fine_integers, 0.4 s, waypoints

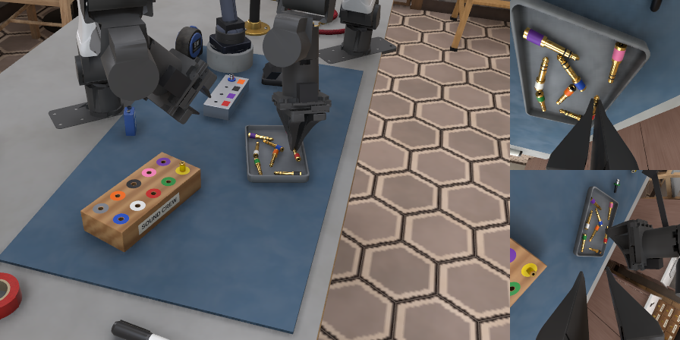R 339 -234 142, 9 70 -71, -13 72 69, 26. L 359 -67 27, 34 -12 -93, 33 94 0, 5. Camera 1022 -548 583, -68 42 -60, 50 87 4
33921,-23358,14178,-1358,27815,11272,2650,35919,-6738,2697,4632,27319,-912,506

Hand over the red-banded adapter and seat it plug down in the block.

34658,-23373,14262,-1364,27798,11258,2650,35628,-10407,6524,10324,23942,-4588,0
